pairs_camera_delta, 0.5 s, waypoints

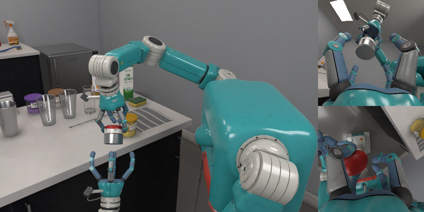R -145 58 925, 8 82 57, 77 -41 48, 47, tips 0 -49 123, 12 0 116, 0 12 116, -47 0 123. L -147 156 863, 2 -98 19, 10 -18 -98, 105, tips 0 59 123, 60 0 123, 0 -60 123, -59 0 123. Camera 647, 3 -92 -39

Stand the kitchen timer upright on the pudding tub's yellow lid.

R: position x=+4 y=-41 z=+98 rotation rx=+10.4 ry=-13.4 rz=-0.8 grip=-15 thumb thumb_x=+1 thumb_y=+27 thumb_z=-5 index index_x=+0 index_y=+0 index_z=+0 middle middle_x=+0 middle_y=+0 middle_z=+0 ring ring_x=+36 ring_y=-9 ring_z=-10 | L: position x=-1 y=+59 z=-12 rotation rx=+0.0 ry=+0.0 rz=+0.1 grip=+1 thumb thumb_x=+0 thumb_y=+0 thumb_z=+0 index index_x=+0 index_y=+0 index_z=+0 middle middle_x=+0 middle_y=+0 middle_z=+0 ring ring_x=+0 ring_y=+0 ring_z=+0
